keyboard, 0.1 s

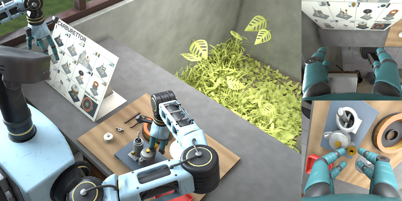R 72 950 760, 0 100 0, 29 0 96, 27, tips 19 -22 131, 19 22 131, -19 21 131, -19 -21 130. L -393 779 1077, 0 100 0, 73 0 -69, 112, tips 19 66 131, 19 -66 131, -19 -66 131, -19 66 131. Base. Camera 1054, 3 69 72, 100 -4 0

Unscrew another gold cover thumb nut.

R> a4 s3 e13 x9
